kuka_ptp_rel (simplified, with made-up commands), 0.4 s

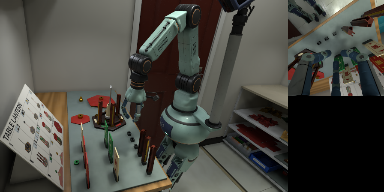R joints -23 11 116 -4 48 -4, 382 155 194, 1 -1 -100, 87 49 1, 29, tips 0 -23 146, 20 11 146, -20 11 147. Torso joints 310. Base. Camera 664 823 626, -40 -82 -40, -92 38 13

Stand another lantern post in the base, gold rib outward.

PTP_REL {A1 -7.60, A2 0.43, A3 0.50, A4 -0.57, A5 -0.75, A6 8.03}
GRIP(29.7)
